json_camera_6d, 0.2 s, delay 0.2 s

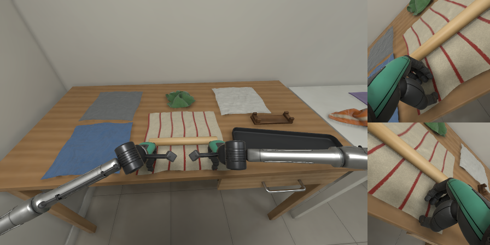R 114 153 584, 0 73 68, -3 -68 73, 33, tips 15 22 125, 21 71 125, 4 70 125, -13 69 122, -27 72 109. L -122 159 578, 0 73 68, 3 68 -73, 31, tips 15 -23 124, 21 -70 126, 4 -70 125, -12 -70 122, -28 -72 109. Base. Head 0 40. Camera 1386, 0 -73 -68
{"right": {"position": [0.114, 0.153, 0.584], "rotation": [-1.000, 0.022, -0.016, -0.027, -0.683, 0.730], "gripper": 0.033, "thumb": [0.015, 0.022, 0.125], "index": [0.021, 0.071, 0.125], "middle": [0.004, 0.070, 0.125], "ring": [-0.013, 0.069, 0.122], "little": [-0.027, 0.072, 0.109]}, "left": {"position": [-0.122, 0.159, 0.578], "rotation": [1.000, -0.020, 0.019, 0.027, 0.682, -0.731], "gripper": 0.031, "thumb": [0.015, -0.023, 0.124], "index": [0.021, -0.070, 0.126], "middle": [0.004, -0.070, 0.125], "ring": [-0.012, -0.070, 0.122], "little": [-0.028, -0.072, 0.109]}, "base": [0.000, 0.000, 0.000], "head": [0.000, 0.701]}

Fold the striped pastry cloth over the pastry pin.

{"right": {"position": [0.115, 0.153, 0.590], "rotation": [-1.000, 0.022, -0.015, -0.026, -0.682, 0.731], "gripper": 0.019, "thumb": [0.015, 0.030, 0.125], "index": [0.021, 0.063, 0.125], "middle": [0.004, 0.062, 0.125], "ring": [-0.013, 0.059, 0.122], "little": [-0.027, 0.065, 0.109]}, "left": {"position": [-0.122, 0.159, 0.584], "rotation": [1.000, -0.018, 0.019, 0.027, 0.672, -0.740], "gripper": 0.017, "thumb": [0.015, -0.030, 0.125], "index": [0.021, -0.060, 0.126], "middle": [0.004, -0.062, 0.126], "ring": [-0.012, -0.062, 0.122], "little": [-0.028, -0.064, 0.109]}, "base": [0.000, 0.000, 0.000], "head": [0.000, 0.700]}
